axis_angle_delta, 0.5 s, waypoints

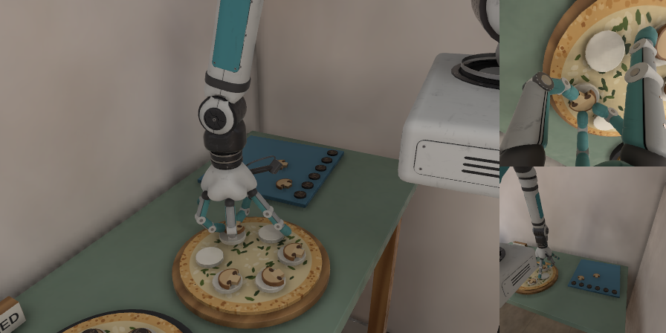R 486 68 46, 0 0 -100, 12 99 0, 31, tips 0 -24 133, 106 -34 135, 14 19 133, -14 18 133, -108 -35 134. Base. Camera 107 694 574, 41 -78 -47, -89 -45 -5

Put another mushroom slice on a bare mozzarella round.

position: 0.0 0.3 -1.1; rotation: -0.09 0.07 0.99 2.6; gripper: 2.8; thumb: 0.0 0.1 -0.1; index: 0.4 -0.1 -0.4; middle: -0.1 -0.1 0.0; ring: 0.1 -0.1 0.0; little: -0.3 0.0 -0.2
base: 0.0 0.0 0.0
